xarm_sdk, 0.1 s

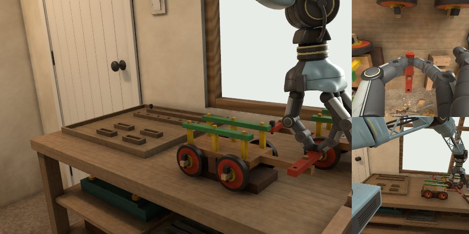R 757 -561 930, 0 -8 -100, 12 -99 8, 6, tips 0 -15 175, 30 95 176, 0 14 177, -30 94 177. Camera 123 -890 1181, 60 76 -26, 77 -63 -6
arm.set_servo_cartesian([757.1, -560.8, 930.0, 175.2, 0.3, 6.7])
arm.set_gripper_position(32)
arm.move_thumb(0.0, -15.4, 175.2)
arm.move_index(30.3, 95.0, 176.1)
arm.move_middle(0.0, 13.6, 177.3)
arm.move_ring(-30.3, 94.5, 176.6)

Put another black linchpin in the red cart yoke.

arm.set_servo_cartesian([757.1, -560.7, 930.2, 175.2, 0.3, 6.7])
arm.set_gripper_position(0)
arm.move_thumb(0.0, -16.3, 175.1)
arm.move_index(30.3, 94.9, 176.2)
arm.move_ring(-30.3, 95.1, 175.9)
